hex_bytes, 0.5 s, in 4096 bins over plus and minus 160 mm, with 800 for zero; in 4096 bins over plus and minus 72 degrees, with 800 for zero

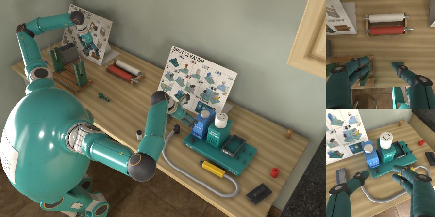R 116 969 959, 54 77 34, 53 0 -85, 51, tips 0 -35 145, 12 34 146, -12 34 146. L -396 967 1483, 15 97 18, 71 2 -70, 51, tips 0 35 145, 12 -34 147, -12 -34 147. Base. Camera 1219, 0 69 72, 100 0 0

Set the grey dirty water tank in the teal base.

80080080080080080096B80080080080080080080080080083D2F67D580080080066B8008797F680077D800800788800800800800
